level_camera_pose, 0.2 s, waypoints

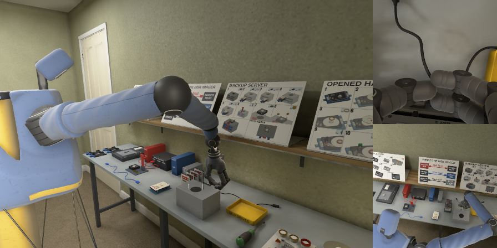R 150 542 1073, 11 99 11, 74 -1 -67, 0, tips 0 -10 159, 15 4 161, -15 6 159. Base. Camera 621, 0 18 98, 100 3 0
R538636518511599511574499433000t500500500i500500500m500500500 B500500500

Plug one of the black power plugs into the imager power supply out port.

R537628520515598515573499431000t500507496i500493496m500496497
